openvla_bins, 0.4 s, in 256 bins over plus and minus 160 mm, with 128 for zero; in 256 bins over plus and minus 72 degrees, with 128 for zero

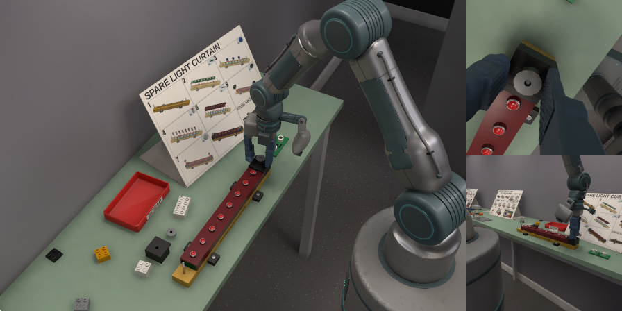R 92 13 1685, 1 70 71, 96 20 -21, 36. Base. Camera 1276, 0 -70 -71

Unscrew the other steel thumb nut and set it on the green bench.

120 134 123 129 189 189 101 128 128 128
